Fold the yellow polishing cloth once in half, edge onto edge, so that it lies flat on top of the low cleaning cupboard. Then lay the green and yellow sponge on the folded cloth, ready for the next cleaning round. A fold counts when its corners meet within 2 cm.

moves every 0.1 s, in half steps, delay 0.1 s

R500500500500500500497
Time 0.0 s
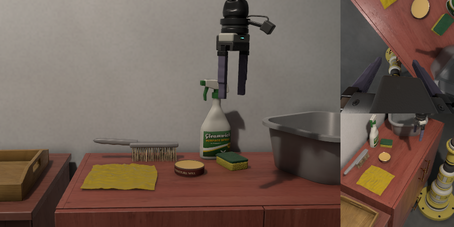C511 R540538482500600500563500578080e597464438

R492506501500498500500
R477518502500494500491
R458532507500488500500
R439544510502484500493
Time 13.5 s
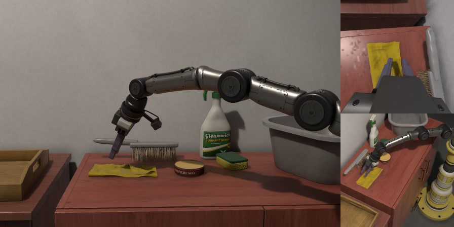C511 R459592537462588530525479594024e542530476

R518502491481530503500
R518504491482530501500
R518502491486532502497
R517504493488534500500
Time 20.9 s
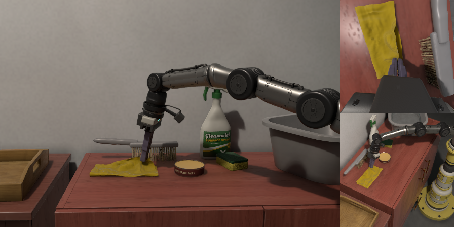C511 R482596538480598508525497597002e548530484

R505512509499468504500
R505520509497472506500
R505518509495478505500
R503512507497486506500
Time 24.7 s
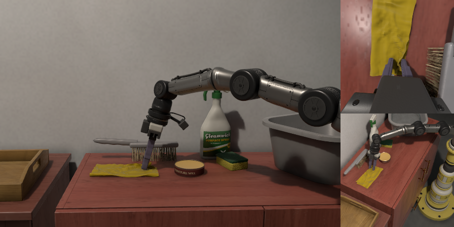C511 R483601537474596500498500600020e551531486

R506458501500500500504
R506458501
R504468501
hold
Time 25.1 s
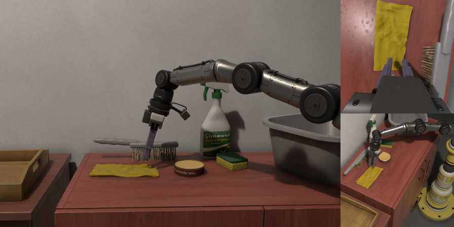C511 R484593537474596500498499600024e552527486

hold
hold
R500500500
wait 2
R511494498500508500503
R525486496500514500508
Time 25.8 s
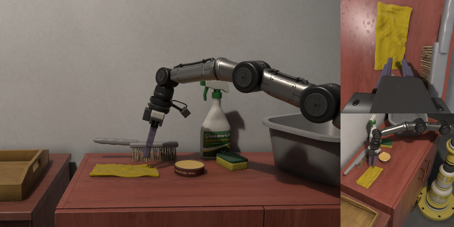C511 R484592537474596500498500600024e552526486

R540476493500522502500
R554474491500530502506
R564474493500534502500
R568480494500534502506
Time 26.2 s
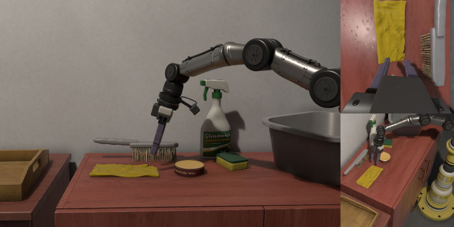C511 R492588535473596504514500599038e559510482

R567484498502534502500
R569488502502536500506
R570490504500536500500
R572492504500536500506
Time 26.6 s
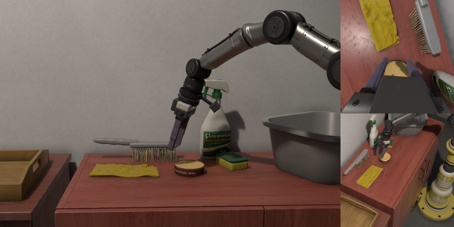C511 R507584535473596512540499591050e568496477

R572494506500536502500
R570496508502534502506
R571498514502534500500
R572502519500536500508
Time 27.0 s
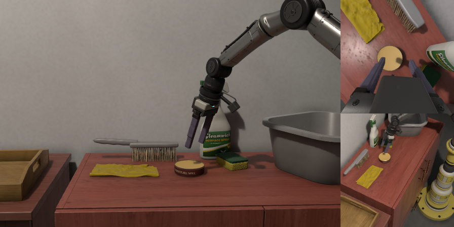C511 R523583536476595520563500577062e577488473

R576506528500536500500
R581510534502534500507
R578516540502534500500
R572516541502530500503
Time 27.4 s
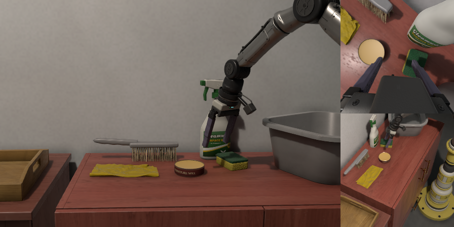C511 R540584542482595526582500557077e584485473

R555514532500522500500
R535508520500516500500
R516504511
hold
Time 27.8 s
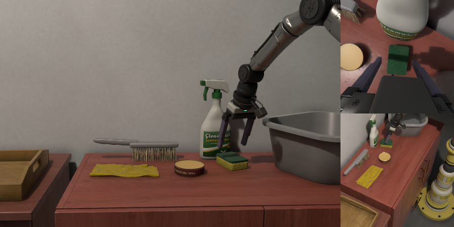C511 R552587549486595529591500542080e588486477

hold
hold
R498516498
R499532496
R499544494
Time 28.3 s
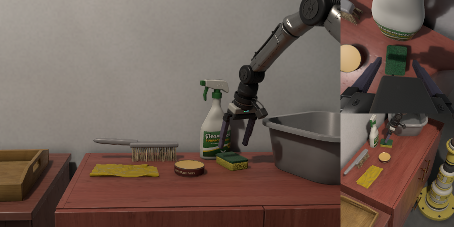C511 R553588549486594530591500541080e588487477

R499548496
R500544498
R500532500
R500518500
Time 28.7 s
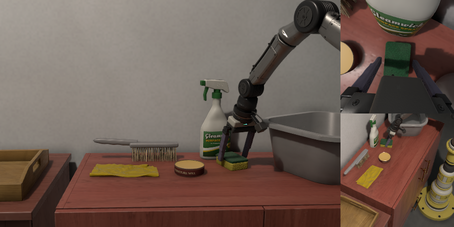C511 R553598548487595530591500541080e586491480

hold
hold
R500500500500500500471
hold
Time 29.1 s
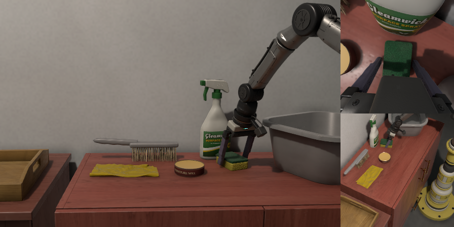C511 R553600548487595530591500541080e586492481

hold
hold
R500500500
hold
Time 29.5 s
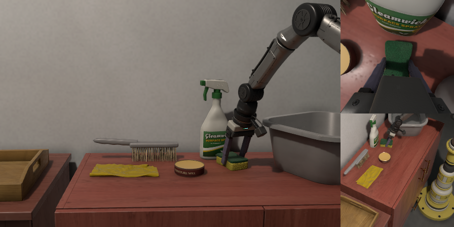C511 R553600548487595530591500541053e586492481

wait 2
R498488500
R496472499
R492460499
R488456498
R486460498
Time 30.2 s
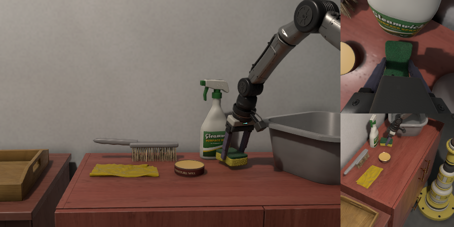C511 R552595548487595530591500541052e586490479

R486474498
R492488499
hold
hold
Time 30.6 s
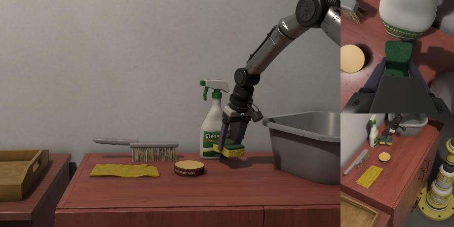C511 R549589548487595530591500541052e586487477

R500500500
R496500499500498500500
R481496493500492500500
R462492485500486500500
R439488477500476500500
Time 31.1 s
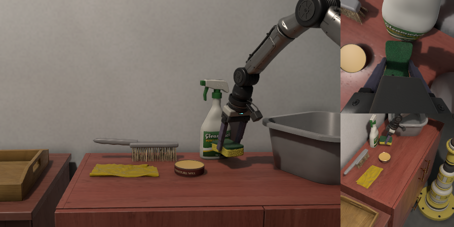C511 R548589547486595529590500543052e585487477

R420486470500468500500
R410488470500462500500
R407490474500462500500
R411496476500462500500
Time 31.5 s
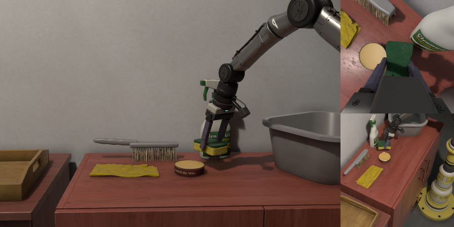C511 R531586541480595526578500563052e579488474

R416500481500462502500
R417502486500462502500
R417504488500462500500
R417506488500462500500
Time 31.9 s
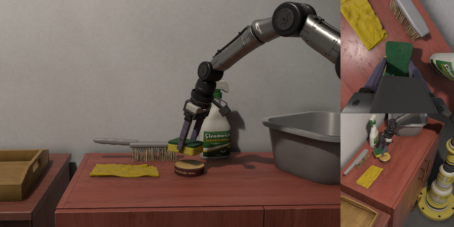C511 R512585537473595519557500582052e571494476

R417506490500462502500
R417506488500462502500
R419506488500462500500
R417506490500462500500
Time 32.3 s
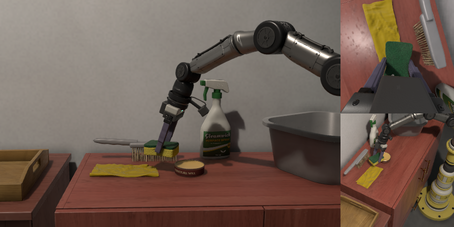C511 R494587535469595510530500595052e561504479

R419508490500462502500
R433518490500468502500
R448526493500478500500
R467538494
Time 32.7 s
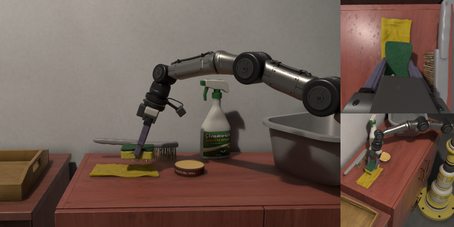C511 R477589532468595501503500600052e551523483

R482544499502498502500
R492538501
R496528501
R498514502500500500500
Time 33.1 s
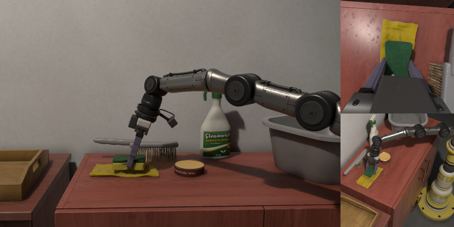C511 R472598531467595500498500600052e547534483

hold
hold
R502500500500500500518
hold
